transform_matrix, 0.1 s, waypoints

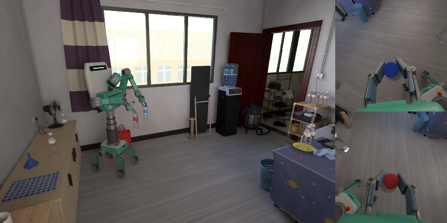R 494 -148 945, 55 36 -75, 54 -84 0, 27. L 465 174 945, 62 -23 -75, -35 -94 0, 27. Base. Camera 1575 -2020 1621, -32 90 -29, 94 33 -1
right matrix: 0.634 0.542 0.552 0.494 0.406 -0.841 0.358 -0.148 0.658 -0.003 -0.753 0.945; gripper: 0.027
left matrix: 0.706 -0.351 0.615 0.465 -0.266 -0.936 -0.229 0.174 0.657 -0.002 -0.754 0.945; gripper: 0.027
base: 0.000 0.000 0.000

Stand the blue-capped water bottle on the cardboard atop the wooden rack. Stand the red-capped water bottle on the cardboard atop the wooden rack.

right matrix: 0.625 0.546 0.558 0.493 0.404 -0.838 0.367 -0.150 0.668 -0.004 -0.744 0.946; gripper: 0.018
left matrix: 0.697 -0.353 0.624 0.464 -0.267 -0.935 -0.231 0.173 0.665 -0.005 -0.747 0.947; gripper: 0.018
base: 0.000 0.000 0.057
